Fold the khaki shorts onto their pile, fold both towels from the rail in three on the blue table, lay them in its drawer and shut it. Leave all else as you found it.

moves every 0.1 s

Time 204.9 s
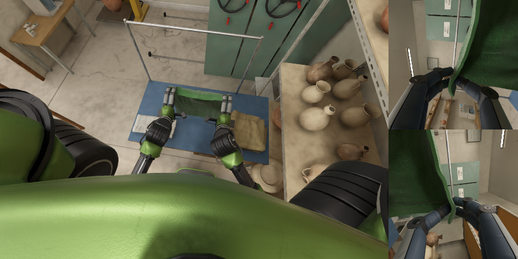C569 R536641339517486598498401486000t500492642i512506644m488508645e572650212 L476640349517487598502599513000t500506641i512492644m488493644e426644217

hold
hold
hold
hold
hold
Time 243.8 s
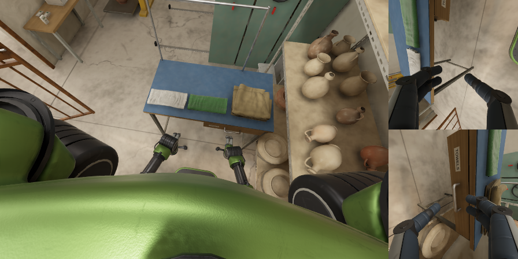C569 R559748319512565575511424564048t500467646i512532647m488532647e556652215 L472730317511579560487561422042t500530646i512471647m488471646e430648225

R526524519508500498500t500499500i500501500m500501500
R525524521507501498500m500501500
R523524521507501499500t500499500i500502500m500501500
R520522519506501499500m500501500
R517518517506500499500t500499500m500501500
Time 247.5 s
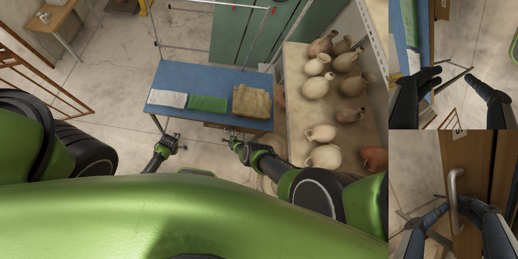C569 R575772343514553583509415553013t500485645i512515646m488515646e562647275 L472730317511579560487561422042t500530646i512471647m488471646e430648224

hold
Rt500501500i500498500m500498500
Rt500504499i500498499
Rt500502500i500498500
Rt500504499i500497499m500497499
Rt500502501i500498501m500498501
Rt500502500i500499500m500498500
Rt500508497i500494498m500493498
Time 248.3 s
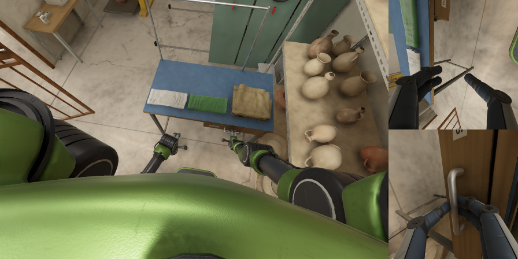C569 R575772343514553583509415553006t500489645i512512646m488512647e562647274 L472730317511579560487561422042t500530646i512471647m488471646e430648224

Rt500502500i500499500m500498500
Rt500505498i500496499m500496499
Rt500512494i500490496m500490496
Rt500520488i500483492m500483492
Rm500484492
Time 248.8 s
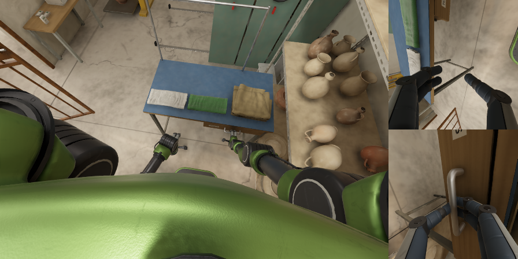C569 R575772343514553583509415553000t500493643i512506645m488506645e562647274 L471730317511579560487561422042t500530646i512471647m488471646e430648224

Rt500520489
hold
Ri500488495
hold
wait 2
R499499495e498504490
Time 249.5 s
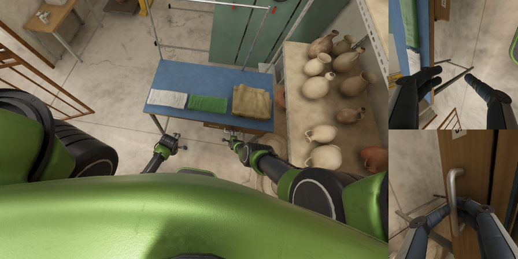C569 R575772343514553583509415553000t500494643i512505645m488505644e562647273 L471730316511579560487561422042t500530646i512471647m488471646e429648223

R499499494e496509479
R498499492e495511473
R498499491e495510473
R498499489
R498499488t500520489i500487494m500487494
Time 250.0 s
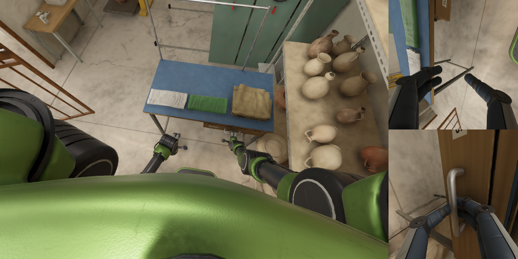C569 R574772341514553583509415553000t500495643i512505645m488505644e561650266 L471730317511579560487561422042t500530646i512471647m488471646e429648224

R498499488
R498499487
Ri500486493m500485493
hold
R499498494
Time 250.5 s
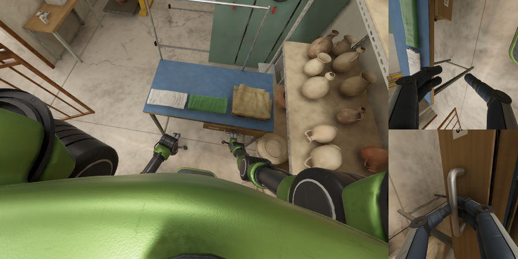C569 R574772339514553583509415553000t500495643i512505645m488505645e560652261 L471730317511579560487561422042t500530646i512471647m488471646e430648224

hold
hold
hold
R499498493
R498498491
R498498487
